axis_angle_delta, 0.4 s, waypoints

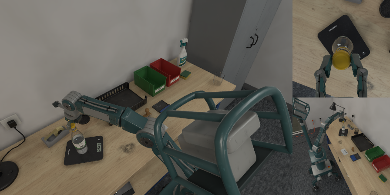R 602 286 257, 30 15 -94, 44 -90 0, 31. Base. Camera -91 416 996, 54 -50 -68, -68 -73 0

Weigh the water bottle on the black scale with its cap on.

position: 0.1 -0.2 -1.0; gripper: 2.7
base: 0.0 0.0 0.0
